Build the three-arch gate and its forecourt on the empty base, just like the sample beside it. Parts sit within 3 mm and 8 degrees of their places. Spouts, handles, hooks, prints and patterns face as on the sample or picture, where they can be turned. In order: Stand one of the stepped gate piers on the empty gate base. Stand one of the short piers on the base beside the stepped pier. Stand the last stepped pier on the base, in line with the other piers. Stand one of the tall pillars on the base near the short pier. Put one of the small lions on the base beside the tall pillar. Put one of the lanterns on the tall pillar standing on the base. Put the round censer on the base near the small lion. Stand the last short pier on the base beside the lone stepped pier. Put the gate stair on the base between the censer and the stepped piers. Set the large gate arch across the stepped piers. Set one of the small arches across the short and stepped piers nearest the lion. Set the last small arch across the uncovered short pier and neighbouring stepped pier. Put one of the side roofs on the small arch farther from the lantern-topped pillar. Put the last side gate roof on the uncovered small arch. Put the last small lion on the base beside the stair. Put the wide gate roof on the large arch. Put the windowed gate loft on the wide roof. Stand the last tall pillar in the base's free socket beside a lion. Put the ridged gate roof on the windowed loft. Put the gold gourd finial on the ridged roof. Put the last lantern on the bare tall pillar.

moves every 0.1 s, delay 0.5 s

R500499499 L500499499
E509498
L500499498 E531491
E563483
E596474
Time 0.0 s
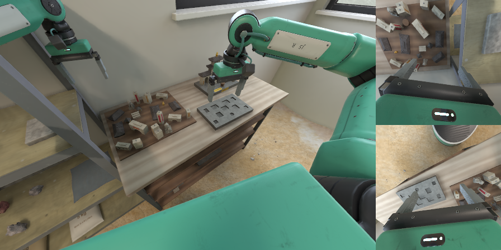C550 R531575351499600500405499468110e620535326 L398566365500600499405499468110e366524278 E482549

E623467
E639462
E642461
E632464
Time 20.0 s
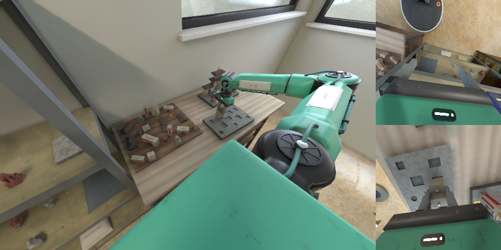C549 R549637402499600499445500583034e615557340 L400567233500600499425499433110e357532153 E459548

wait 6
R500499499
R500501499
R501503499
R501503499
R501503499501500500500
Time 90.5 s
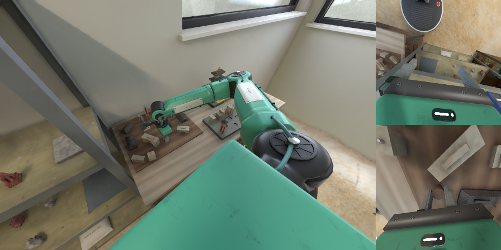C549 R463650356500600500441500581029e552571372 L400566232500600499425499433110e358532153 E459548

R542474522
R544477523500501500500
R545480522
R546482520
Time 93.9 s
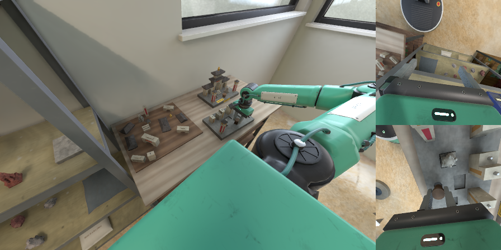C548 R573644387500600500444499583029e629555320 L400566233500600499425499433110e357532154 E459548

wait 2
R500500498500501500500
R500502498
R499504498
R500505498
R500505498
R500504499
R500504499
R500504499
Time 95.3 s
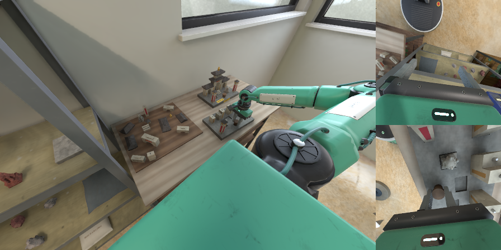C548 R573647387500600500445500583029e629555321 L400566233500600499425499433110e357532154 E459548

hold
R500499499
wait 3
R501499499500500500512
hold
R500499499
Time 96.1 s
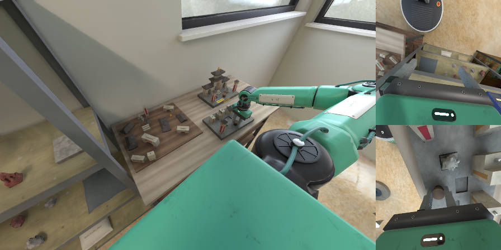C548 R573648387500600500445500583029e628554322 L400566233500600499425499433110e357532154 E459548

hold
hold
R500499499
hold
hold
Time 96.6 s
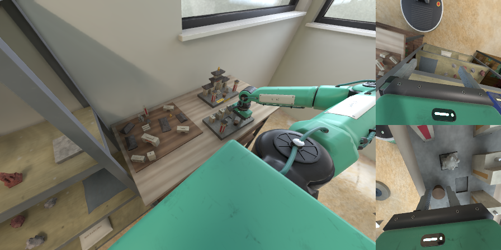C548 R573648387500600500445500583041e628554322 L400566233500600499425499433110e357532154 E459548

R500489499
R499477498
R495465496
R489457493
R479457488500501499500e502504497
R469462484500502499491
R461470481500502500500
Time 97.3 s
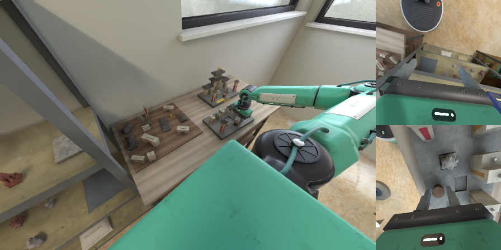C549 R572643387500600500445500583041e629554320 L400566233500600499425499433110e357532153 E459548

R457477479500502500500
R455482478500502500500
R454487477499502500500
R454490477499502500500
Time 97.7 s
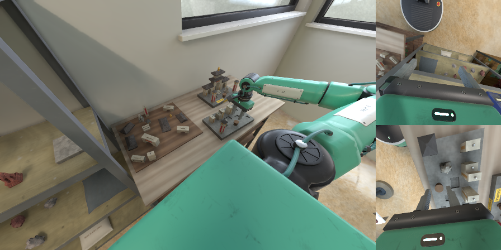C548 R563626382500600501446500584035e630555318 L400567233500600499425499433110e357532154 E459548

R453492477500502501500
R453495476500502501500
R453497476500502500500
R453499477500502500500
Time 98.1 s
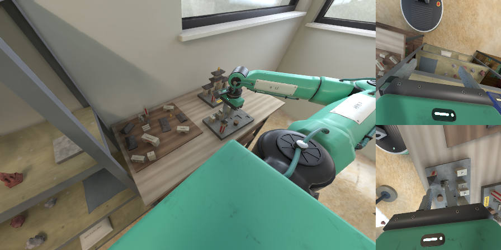C548 R544618373500600500449500586032e625555328 L400567233500600499425499433110e357532154 E459548

R452500477500503501500
R452501477e457502537
R453502477500502500500e452501536
R453504477500502500500e449502533
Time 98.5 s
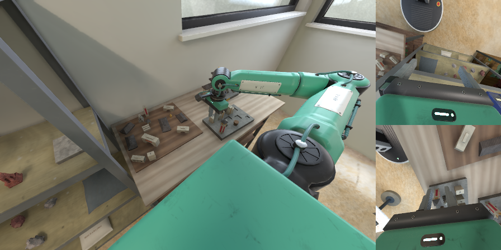C548 R522615363500600500452500587032e614556343 L400567233500600499425499433110e357532154 E459548

R453506477500502501500e446503529
R453507477500502501500
R454508477500502500500
R454509478500502500500
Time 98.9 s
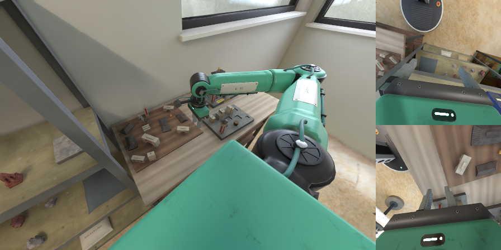C548 R501616352500600500455500589032e594557359 L400567233500600499425499433110e357532153 E459548

R454511478500502501500
R455513478500502501500e442509508
R457515478500502501500e444508504
R461518481500502501500e452510501
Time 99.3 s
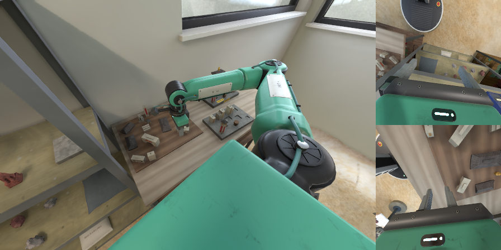C549 R480620342501600500458500591032e569560370 L400567233500600499425499433110e357532153 E459548

R467520484
R478521489
R489520493
R496515497
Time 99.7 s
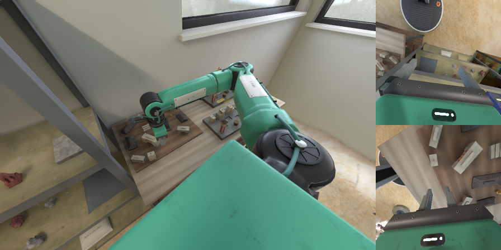C549 R460626332500600500461500592032e543563374 L400566232500600499425499433110e358532153 E459548

R500510499
R501505500
hold
hold
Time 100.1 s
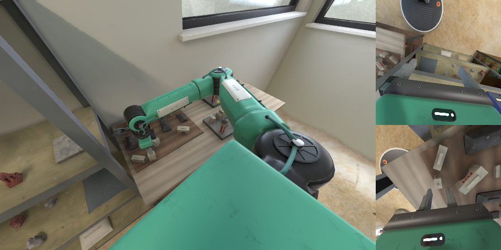C548 R449635327500600500462500592032e530569373 L401567232500600499425500433110e358532153 E459548

hold
hold
R502499500
R503500501
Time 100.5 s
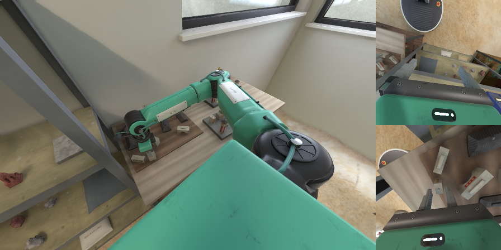C548 R449638327500600500461500592032e530571373 L401567232500600499425500433110e358532153 E459548

hold
hold
R501499499
hold
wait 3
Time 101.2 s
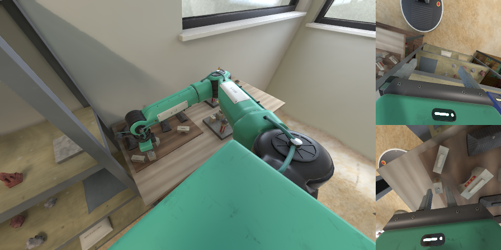C548 R449638327500600500461500592032e530571373 L400567232500600499425500433110e358532153 E459548

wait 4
R501505500
R501511500
R501514500
R501514500
R501512500
R501510500
R501507499
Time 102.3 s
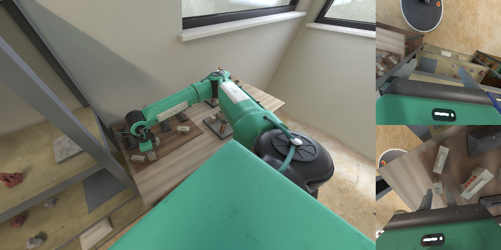C548 R449640327500600500461500592032e530572372 L400567232500600499425500433110e358532153 E459548

R501503499
R501501500500501500500
R501500500500501500468
hold
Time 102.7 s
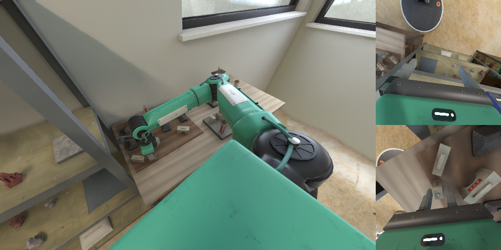C548 R449645327500600500461500592032e530574372 L400567232500600499425500433110e358532153 E459548

hold
hold
hold
hold
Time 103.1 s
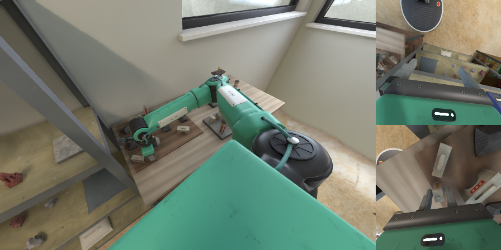C548 R449648327500600500462500593032e530576372 L401567232500600499425500433110e358532153 E459548

R503489501
R506478503
R516473510500502500500
R528472518500505500500
R537474525500508500500e547482503
R540478528500510500500e551482500
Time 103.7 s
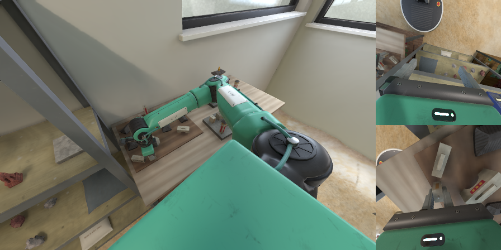C548 R449647327500600500462500593021e530575372 L401567232500600499425500433110e358532153 E459548

R541481529500512500500e554486496
R542483528500512500500e554487492
R542484528500512500500
R542485529500513499500
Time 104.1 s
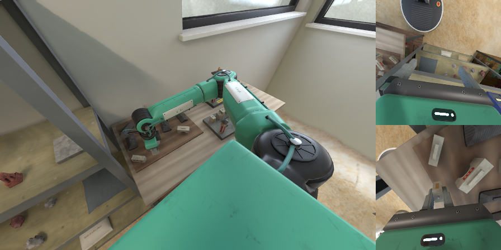C548 R458636333500600500467500594021e545568374 L401567232500600499425500433110e358532153 E459548

R542487529500513499500
R543488529500513500500
R543488529500513500500
R543489529500513499500
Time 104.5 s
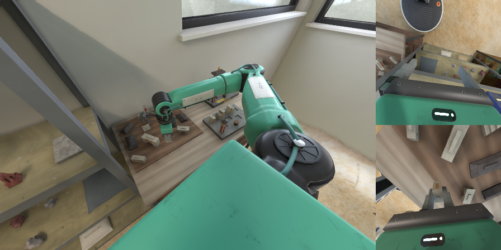C549 R476628347499600500484500599021e569562370 L400566232500600499425500433110e358532153 E459548

R542490530500513499500
R542491530500513500500
R543492530501513500500
R544493529501514499500
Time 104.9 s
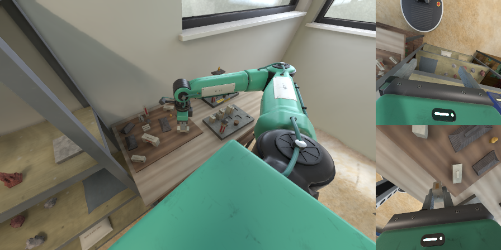C549 R494622360499600499505501600021e590559361 L400566233500600499425500433110e357532153 E459548

R543493529500514499500
R542494530500513500500
R543496530501513500500
R543497530501513500500
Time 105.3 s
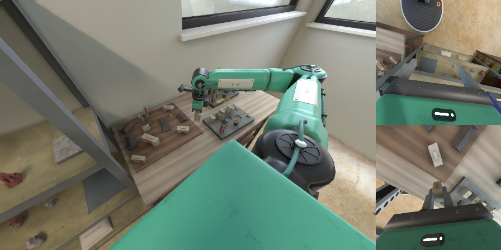C549 R513618374499600499525501597021e606557350 L400566233500600499425499433110e357532153 E459548

R543498529500513500500
R543499529500513499500
R543502530501513499500e505503493 Le500499501
R542504530501513500500
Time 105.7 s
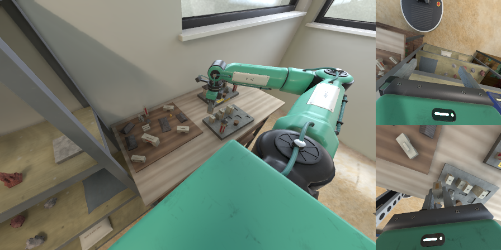C549 R532616388499600499544501590021e615556341 L400566233500600499425499433110e357532153 E459548

R541507529500512500500
R542511528500512499500
R540516528501512500500
R536522525501511500500
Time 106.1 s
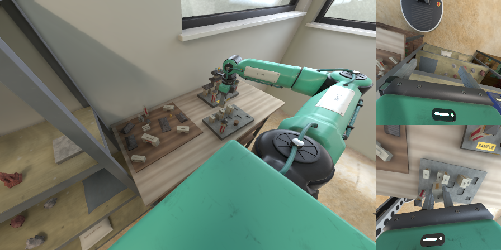C548 R551616402500600499562501579021e619556336 L400566233500600499425499433110e357532153 E459548

R529528520501509499500
R520532514501507499500
R510530507
R503525502
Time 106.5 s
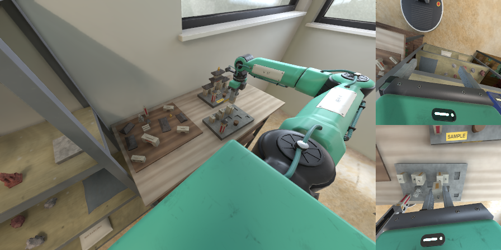C549 R570621416499600499576501565021e619556336 L400566233500600499425499433110e357532153 E459548

R501518499500500500500
R500510498
R499503498
R499500498
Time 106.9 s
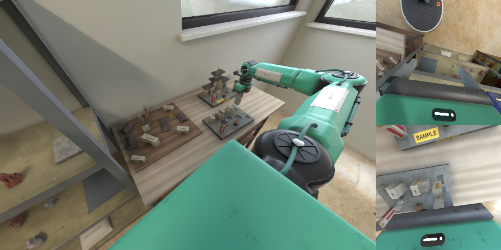C549 R582634424500600500583500555021e616556340 L400566233500600499425499433110e357532153 E459548

hold
hold
R500498499
hold
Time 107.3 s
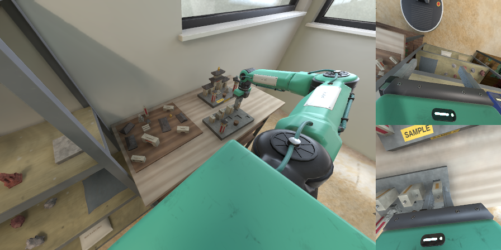C549 R582642424500600500584500555021e614557341 L400566233500600499425499433110e357532153 E459548

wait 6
R499497498
R498497497
R499498498
hold
hold
hold
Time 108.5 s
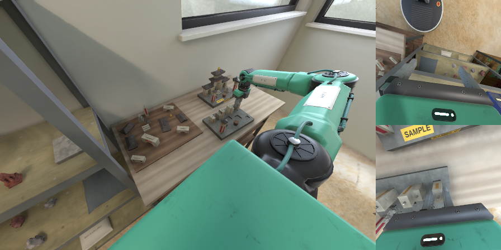C549 R582642424500600500583500555021e614557341 L400566233500600499425499433110e357532153 E459548

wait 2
R500499498
R500502498
R500504498
R500504498
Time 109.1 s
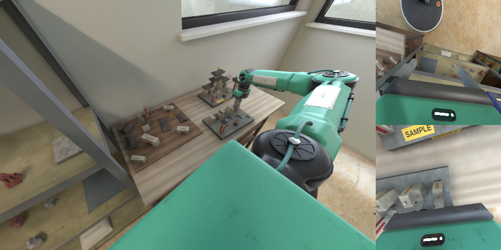C549 R582642424500600500583500555021e614557341 L400566233500600499425499433110e357532153 E459548

R500503499
R500503499
R499504498
R500503498
R500501499
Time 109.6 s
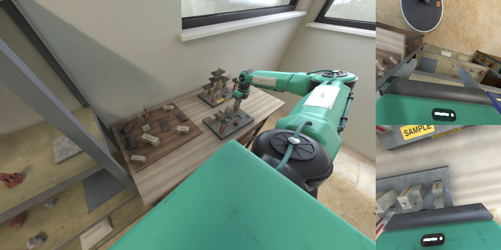C549 R582644424500600500583500555021e614557341 L400566233500600499425499433110e357532153 E459548

R500500499
hold
hold
hold
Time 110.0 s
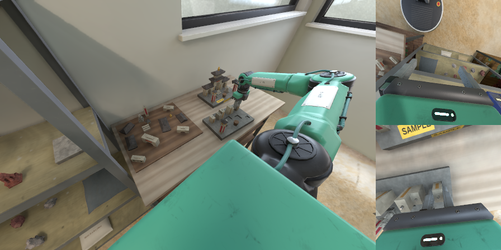C549 R582646424500600500583500555021e614557342 L400566233500600499425499433110e357532153 E459548

R500499499
hold
hold
hold
R500498499
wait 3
R500499498500500500511
hold
hold
R500498499
hold
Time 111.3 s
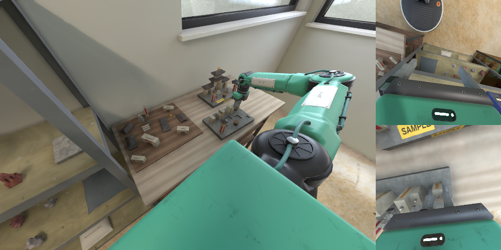C549 R582646424500600500583500555021e614557342 L400566233500600499425499433110e357532153 E459548

hold
R500497499
R500488499
R499478498
R493469496
R485465494
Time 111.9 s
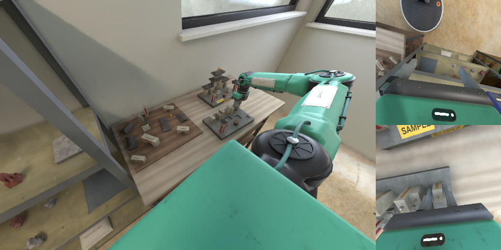C549 R582646424500600500583500555032e614557342 L400566233500600499425499433110e357532153 E459548

R471469490
R457476487
R450484485
R448489484500500500522
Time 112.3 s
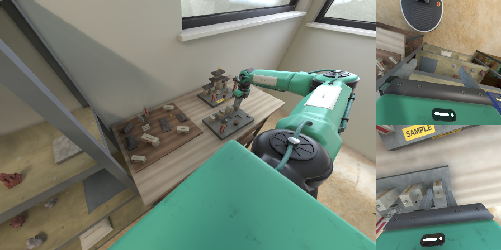C549 R580638423500600500583500555032e615556340 L400566233500600499425499433110e357532153 E459548

R448491484
R448493484
R448495484
R449497484500500500500
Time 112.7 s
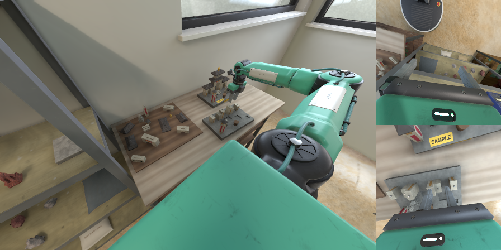C548 R563627419500600500583500555032e614556341 L400566233500600499425499433110e357532153 E459548

R448498484e477502521
R448499484e473501522
R448499484
R448500484
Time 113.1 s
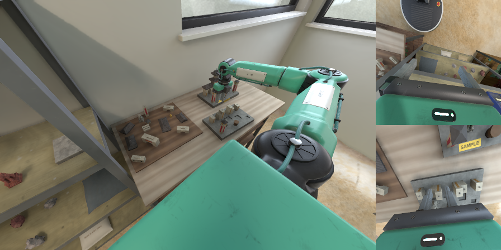C549 R540624412500600500583500555041e608558348 L400566233500600499425499433110e357532153 E459548

R448501484
R448502485
R448503485
R448504484e459502518
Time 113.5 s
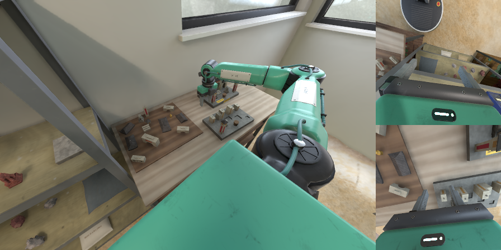C549 R520624406500600500583500555054e600558354 L400567233500600499425499433110e357532153 E459548

R449504484
R449504485
R449506485
R449507484501499501500
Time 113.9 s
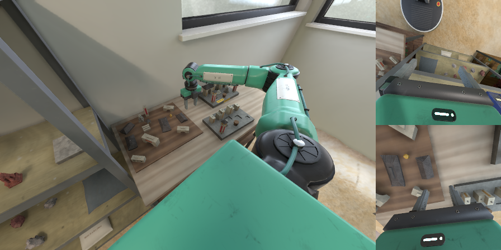C549 R494626398500600500583500555054e581561365 L400567233500600499425499433110e357532153 E459548

R449508485
R449509485
R450511485500500500500
R451512485
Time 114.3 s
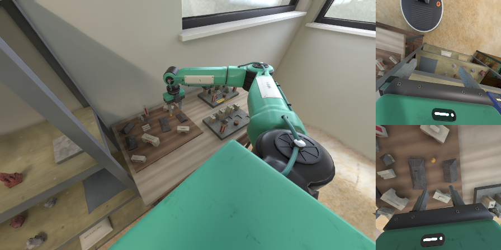C549 R471628392500600500583500555054e562563372 L400566232500600499425499433110e358532153 E459548

R455515487e454508496
R461517488e459509494
R473519492e470510494
R485519495
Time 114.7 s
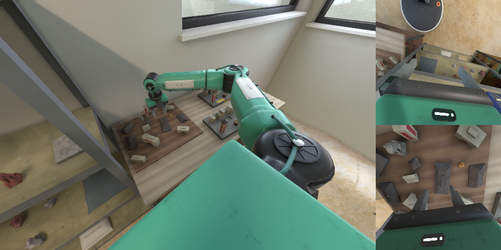C549 R448633385500600500583500556054e540567373 L401566232500600499425499433110e358532153 E459548

R494515498
R499511499
hold
hold
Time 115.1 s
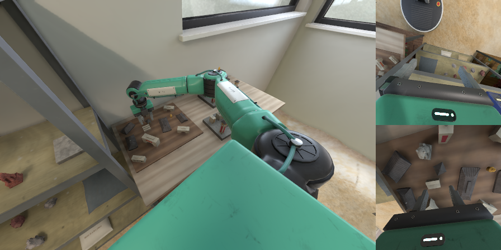C548 R431641380500600500583500556054e523571371 L401567232500600499425499433110e358532153 E459548

R501499500
hold
hold
hold
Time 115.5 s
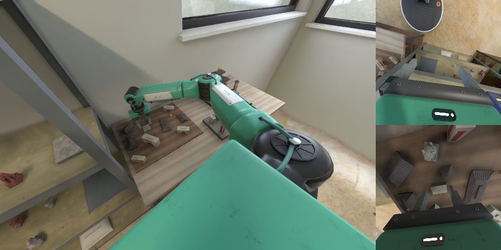C549 R429646379500600500583500556054e521574370 L401567232500600499425499433110e358532153 E459548

R502499500
R503500501
hold
hold
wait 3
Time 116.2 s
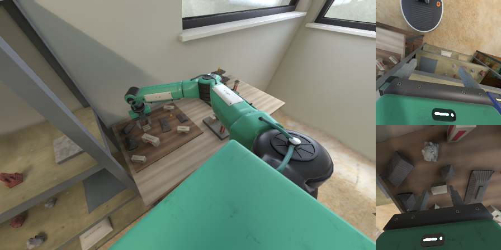C549 R429646379500600500583500556054e521574371 L401567232500600499425500433110e358532153 E459548

hold
R501501498
R501503497
R501504498
R501504499
R501507500
R501509500
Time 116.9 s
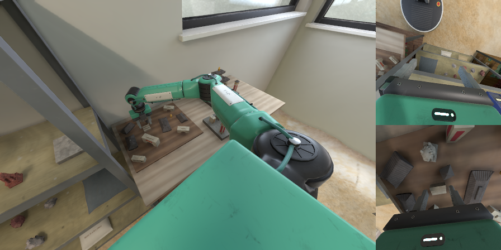C549 R429647379500600500583500556054e521574370 L401567232500600499425499433110e358532153 E459548

R501507499
R501503499
hold
hold
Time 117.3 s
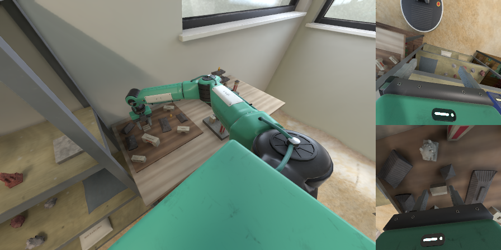C549 R429649379500600500583500556054e521575370 L401567232500600499425500433110e358532153 E459548

R501499500500500500460
R501499500500500500460
R501499500500500500460
R501499500500500501490
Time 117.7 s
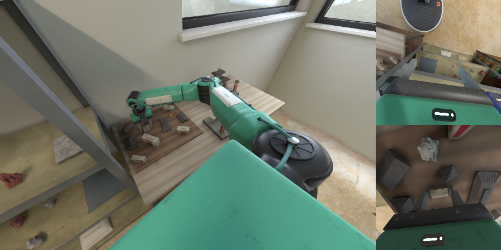C549 R429652379500600500583500556054e520576370 L401567232500600499425499433110e358532153 E459548

R501499500500500501490
R502499500500500500490
hold
hold
hold
